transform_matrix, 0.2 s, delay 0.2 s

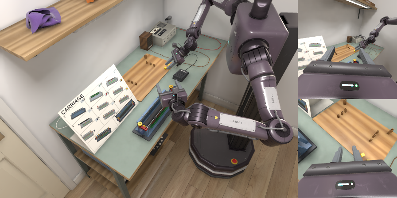R 472 -154 98, 68 18 -71, 34 -94 9, 32. L 443 274 337, 36 -93 -9, -93 -36 0, 80. Base. Camera 394 983 1032, 13 -65 -75, -99 -14 -5
right matrix: 0.651 0.336 0.681 0.472 0.298 -0.938 0.178 -0.154 0.698 0.087 -0.711 0.098; gripper: 0.032
left matrix: 0.035 -0.934 0.357 0.443 -0.083 -0.358 -0.930 0.274 0.996 0.004 -0.090 0.337; gripper: 0.080
base: 0.000 0.000 0.000

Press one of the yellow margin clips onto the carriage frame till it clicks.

right matrix: 0.745 0.162 0.647 0.472 0.132 -0.987 0.095 -0.241 0.654 0.014 -0.757 0.073
left matrix: 0.035 -0.934 0.357 0.443 -0.083 -0.359 -0.930 0.274 0.996 0.003 -0.090 0.337
